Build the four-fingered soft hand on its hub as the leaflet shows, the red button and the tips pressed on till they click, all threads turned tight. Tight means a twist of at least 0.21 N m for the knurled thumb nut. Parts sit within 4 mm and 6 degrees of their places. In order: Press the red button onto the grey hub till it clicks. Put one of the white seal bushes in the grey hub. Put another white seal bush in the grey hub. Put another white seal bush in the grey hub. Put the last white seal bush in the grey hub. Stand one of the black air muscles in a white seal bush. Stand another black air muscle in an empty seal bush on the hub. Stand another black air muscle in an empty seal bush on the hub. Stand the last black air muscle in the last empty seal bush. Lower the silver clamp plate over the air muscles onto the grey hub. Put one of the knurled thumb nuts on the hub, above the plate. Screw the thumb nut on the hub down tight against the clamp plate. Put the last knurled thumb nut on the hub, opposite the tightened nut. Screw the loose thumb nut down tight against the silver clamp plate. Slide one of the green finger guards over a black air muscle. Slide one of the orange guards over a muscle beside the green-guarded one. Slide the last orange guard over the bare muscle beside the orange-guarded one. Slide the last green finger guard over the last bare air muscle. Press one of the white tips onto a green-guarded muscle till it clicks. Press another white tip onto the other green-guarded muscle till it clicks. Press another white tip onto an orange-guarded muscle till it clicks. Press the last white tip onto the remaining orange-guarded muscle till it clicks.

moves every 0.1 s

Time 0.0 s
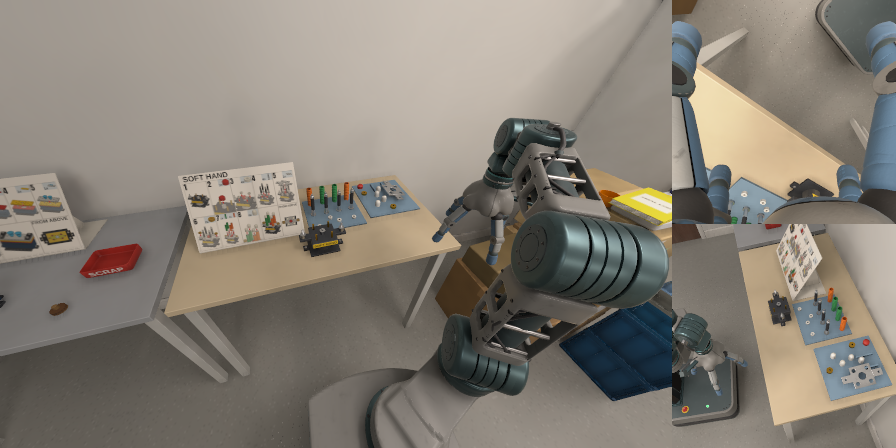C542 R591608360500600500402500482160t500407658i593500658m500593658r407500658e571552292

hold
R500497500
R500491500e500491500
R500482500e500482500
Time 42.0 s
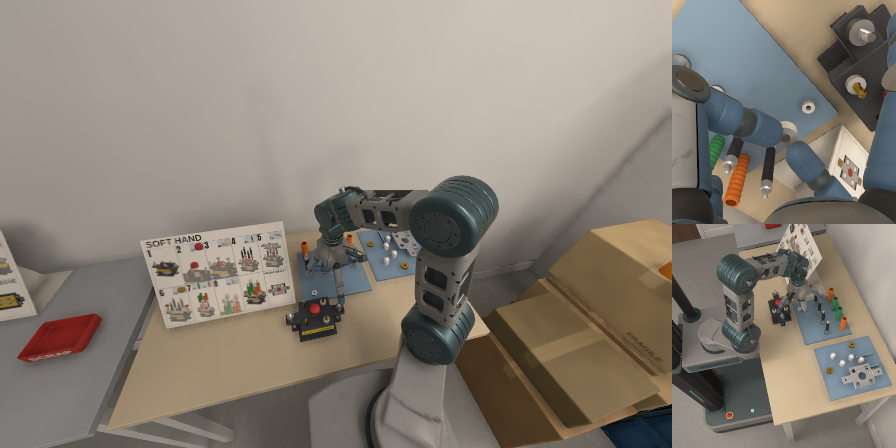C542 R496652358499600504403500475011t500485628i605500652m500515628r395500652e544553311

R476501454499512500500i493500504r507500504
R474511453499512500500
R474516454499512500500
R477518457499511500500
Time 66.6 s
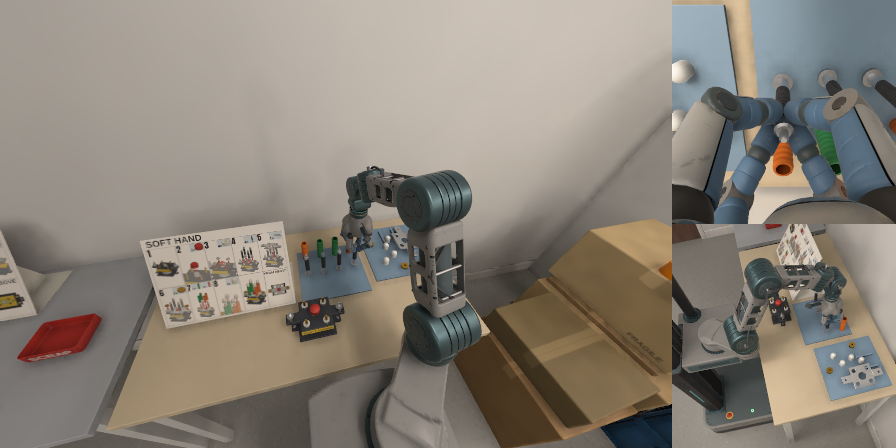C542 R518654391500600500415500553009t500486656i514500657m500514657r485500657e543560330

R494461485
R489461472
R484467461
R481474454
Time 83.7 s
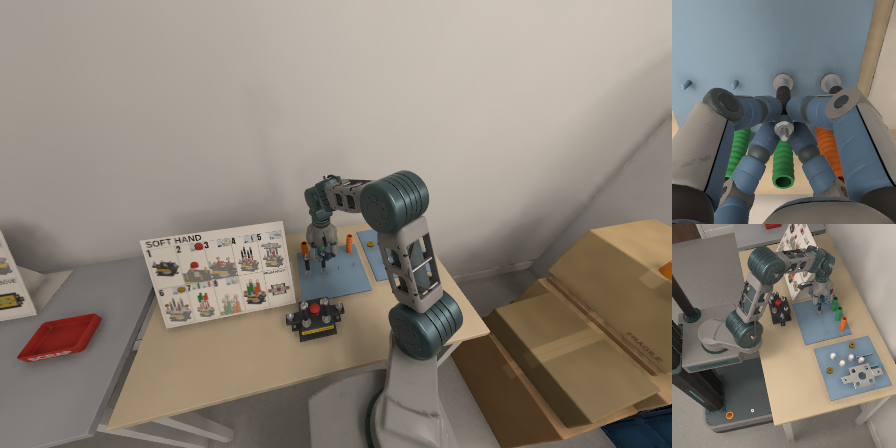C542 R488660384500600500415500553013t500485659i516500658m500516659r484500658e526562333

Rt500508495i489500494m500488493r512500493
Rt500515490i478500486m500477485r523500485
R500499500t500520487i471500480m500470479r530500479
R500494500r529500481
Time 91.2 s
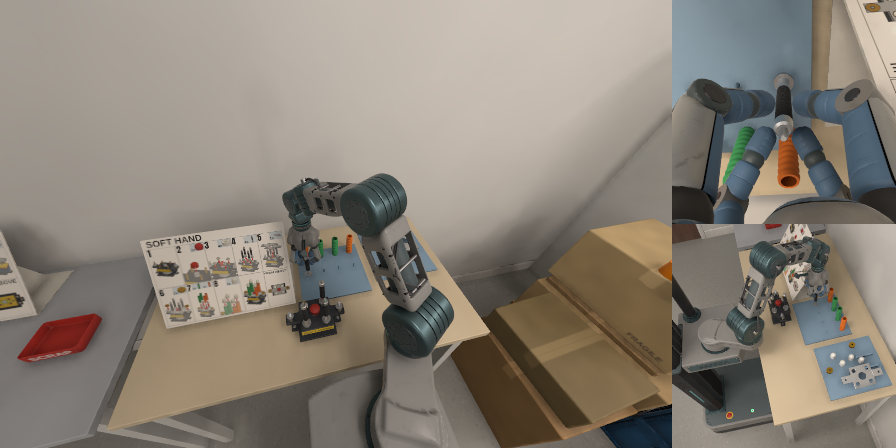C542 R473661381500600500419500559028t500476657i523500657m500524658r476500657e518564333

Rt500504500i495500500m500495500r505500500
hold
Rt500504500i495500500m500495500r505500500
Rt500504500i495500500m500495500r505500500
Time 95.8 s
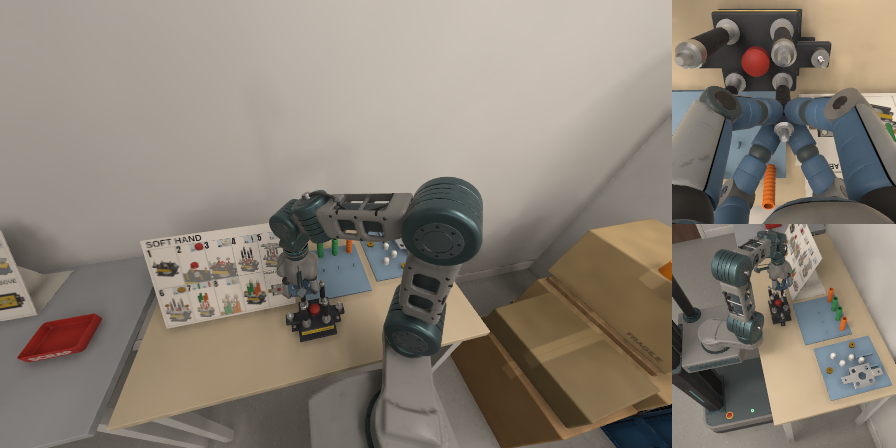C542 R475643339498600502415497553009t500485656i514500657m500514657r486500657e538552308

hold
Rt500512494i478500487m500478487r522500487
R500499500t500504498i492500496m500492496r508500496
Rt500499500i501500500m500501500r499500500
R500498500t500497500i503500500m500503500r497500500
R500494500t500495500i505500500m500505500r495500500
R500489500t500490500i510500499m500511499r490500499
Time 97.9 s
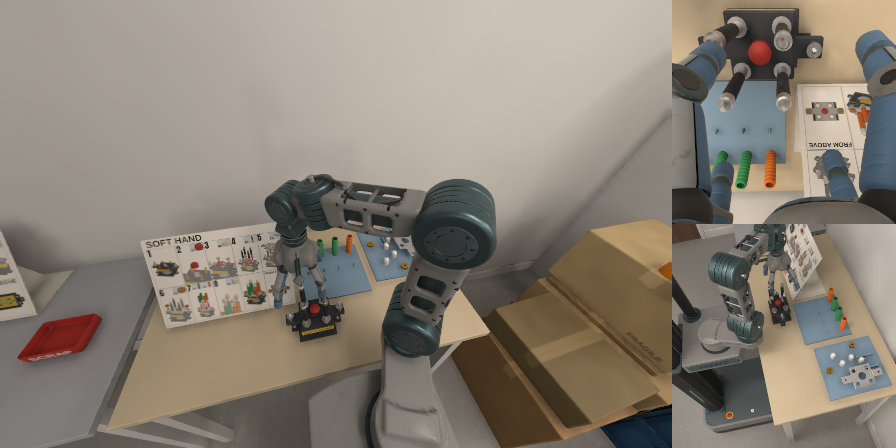C542 R475631339498600501415497553141t500418662i596500656m500578662r401500656e541552306

Rt500488496i519500489r477500484
Ri513500491m500506498r488500490
Ri509500493
R502499502t500512500i508500493m500488500
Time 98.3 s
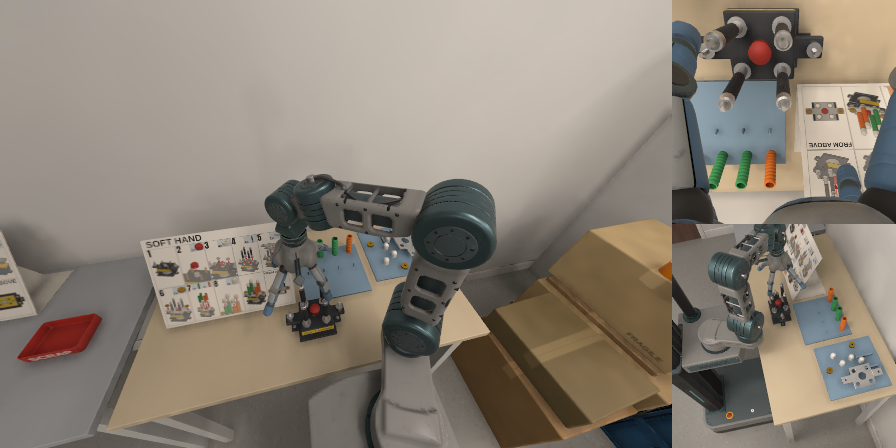C542 R475631339498600501415497553160t500406658i619500642m500593657r377500640e541552306

R506497505500499500500m500488500
R515498512500497500500t500510499m500489499
R525502520500494501500t500510499m500490499
R533507527500493501500t500511500m500489500
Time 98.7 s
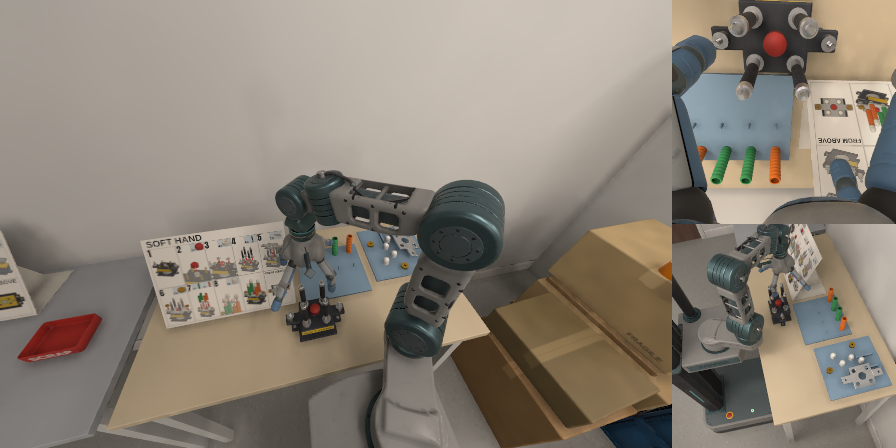C542 R480631342497600501414497550143t500419658i624500639m500581657r376500639e544552306

R538510531500492501500t500512500m500488500
R540512533500492500500t500512500m500488500e513501504
R540513533500492500500t500512500m500488500
R541514532500492501500t500512500m500488500
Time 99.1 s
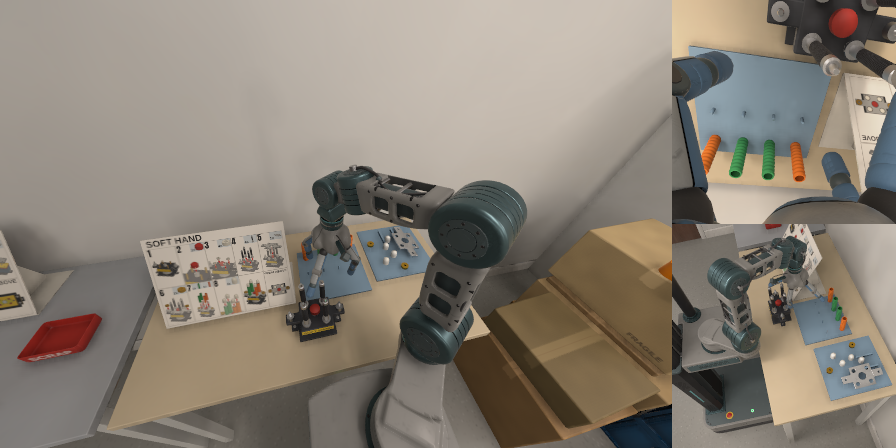C542 R498636357496600500408496538111t500436658i624500638m500566657r376500639e549552307

R540515532500491501500t500512500m500488500
R541515533501491501500t500511500m500488500
R542515534501492501500t500504500m500493500
R541515533501492500500t500515497i498500502m500476496r502500502
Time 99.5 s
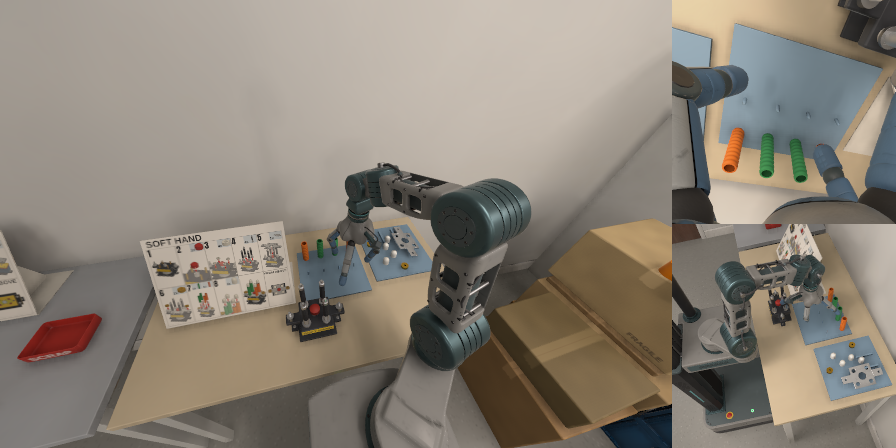C542 R513642370494600499404494527087t500448658i624500638m500554658r376500639e552554313

R541515533501492500500t500506499i500500499m500492499r500500499
R541515534501492501500t500516496i498500502m500477494r502500502
R541515534500492501500t500494502i501500499m500509502r499500499
R541515533500491500500m500510502
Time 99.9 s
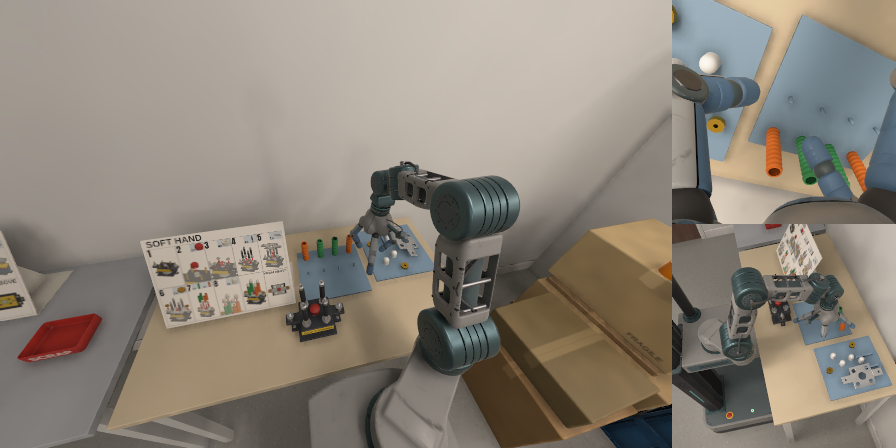C542 R532649386492600498401493513056t500460655i623500639m500536655r377500640e555557323

R540515533501491500500t500490502
R540514533501492501500r499500499
R541515534501492501500
R541515534501492501500
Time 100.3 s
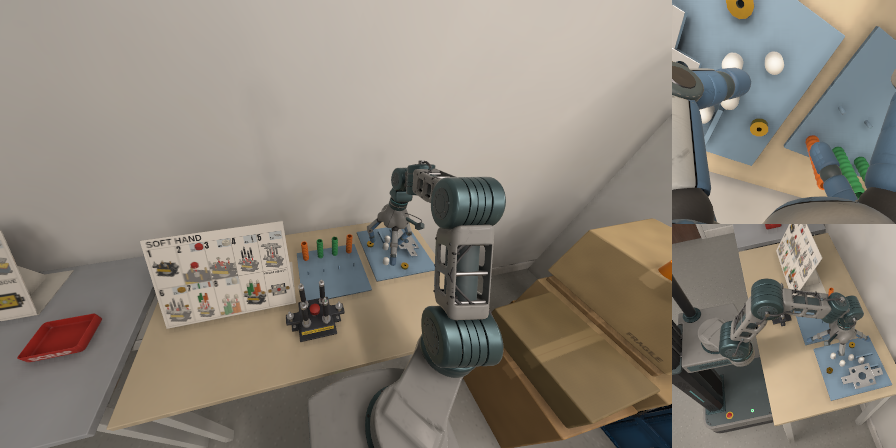C542 R550656400491600496400491500080t500450657i624500639m500549657r376500639e561565336

R540515533501492501500
R540516534502492501500
R540517534502492500500
R538518532501492500500
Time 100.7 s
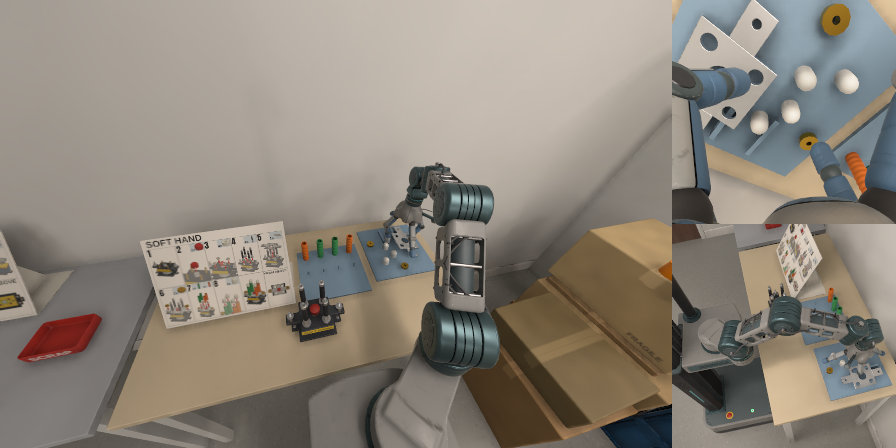C542 R567663414490599496401489487080t500450657i624500639m500549658r376500638e569577349

R533518529501492501500
R526516523501494500500
R516513515501497500500
R506508508
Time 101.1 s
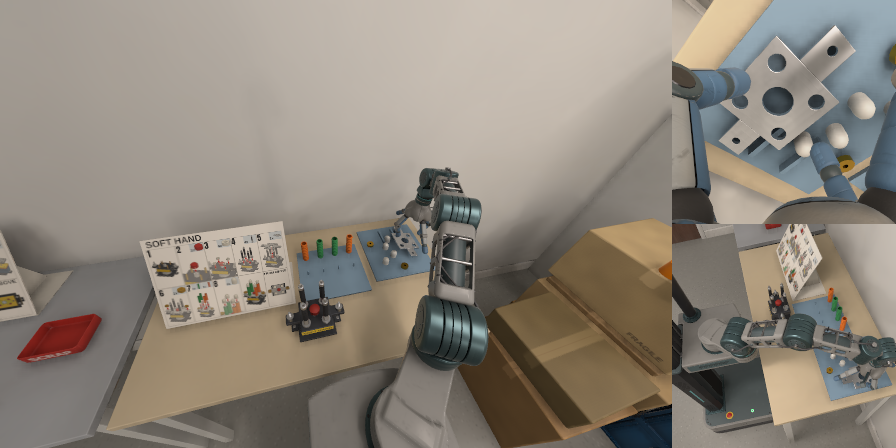C542 R579670424489599495403488478080t500450657i624500639m500549658r376500638e574591358

hold
hold
hold
hold
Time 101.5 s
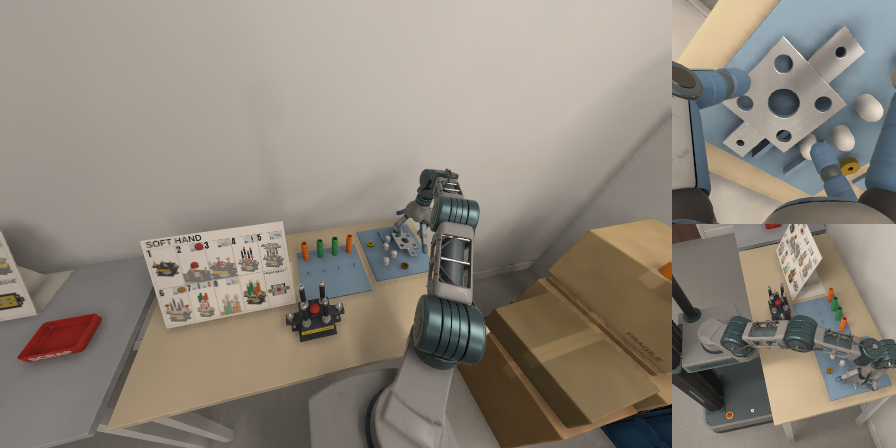C542 R579670425489599496403488478080t500450657i624500639m500549658r376500638e574592359

hold
R499507500500500502500
R498514501500500505500
R497519501500500505500
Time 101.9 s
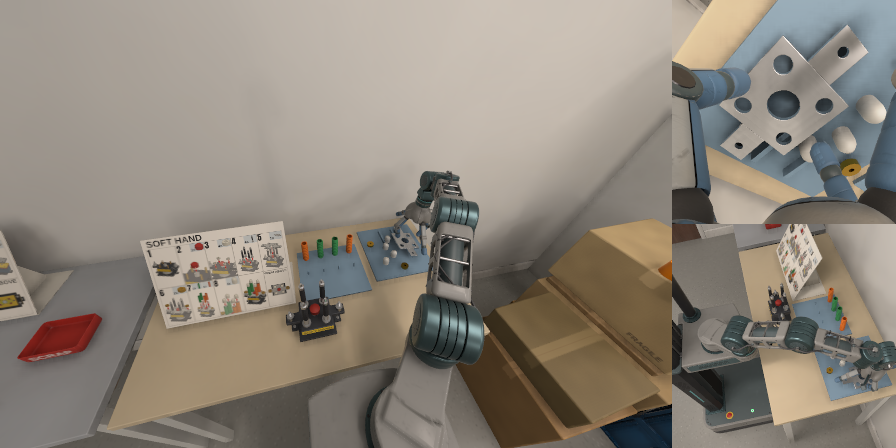C542 R579672425487599496403486478080t500450657i624500639m500549658r376500638e575594360

R496520501500500504500
R497516499500500503500
R498512500
hold
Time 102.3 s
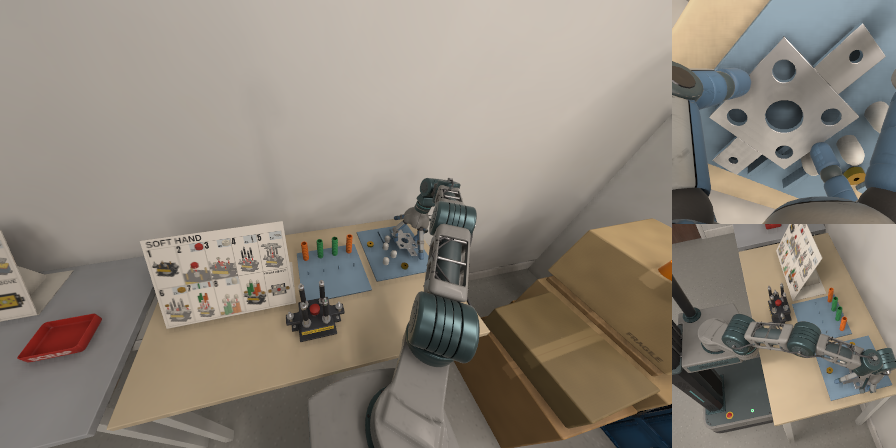C542 R578679425482598496404481478080t500451657i624500639m500550657r376500638e576598361

hold
R499506500t500504500m500496500
hold
hold
Rt500504500
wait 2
Rt500506499m500490499
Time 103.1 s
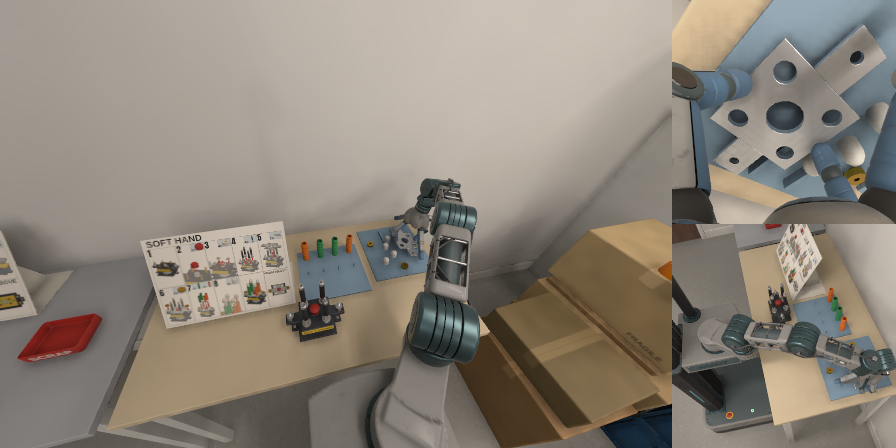C542 R578679425482598496404481478079t500452657i624500639m500550657r376500638e576598361

Rt500519495i497500502m500471492r503500503
Rt500530489i494500505m500454481r506500505
Rt500532487i493500506m500452477r507500506
Ri493500505r507500506
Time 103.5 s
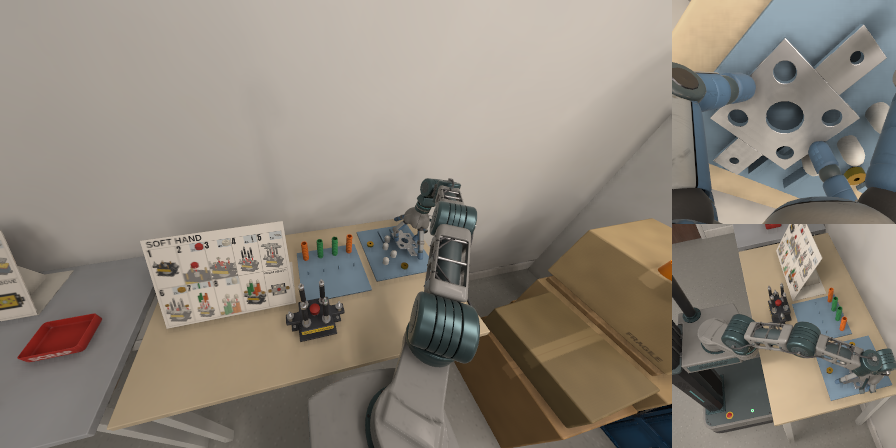C542 R578679425482598496404481478072t500456656i618500643m500547657r382500643e576598361

Rt500532488i493500505r507500505
Ri493500505r507500505
Ri493500505r507500505
Ri493500505r507500505
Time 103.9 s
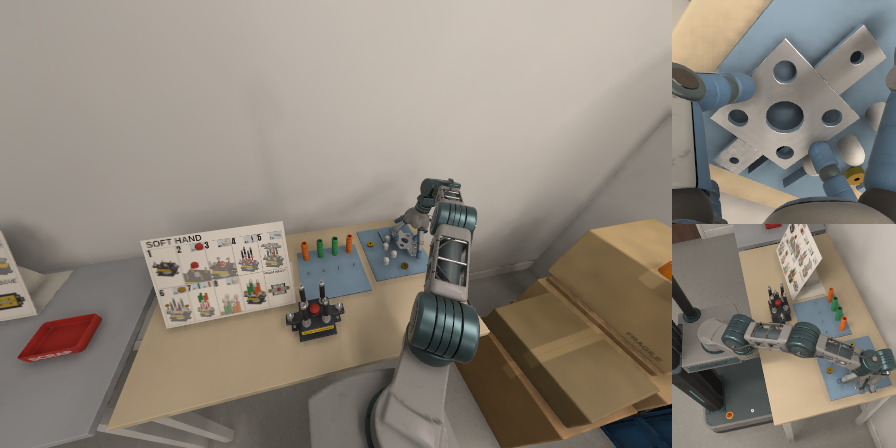C542 R578679425482598496404481478072t500456656i610500649m500547657r390500649e576598361

Ri493500504r507500505
R498502500i493500504r504500503
R498498500i493500504r501500500
R497492500i493500503r497500498
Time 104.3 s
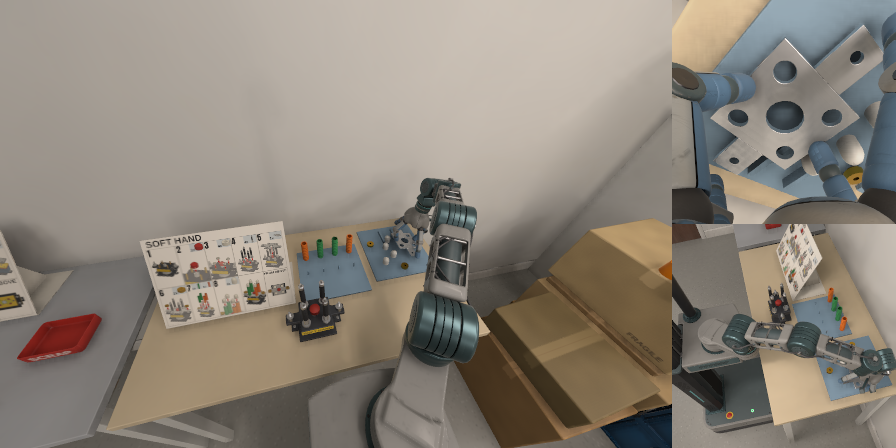C542 R577679425481598495404481478072t500456656i602500654m500547657r394500652e576598361

R497486498
R493482493500503499500
R487480486499507499500
R477477478498511498500e490461478
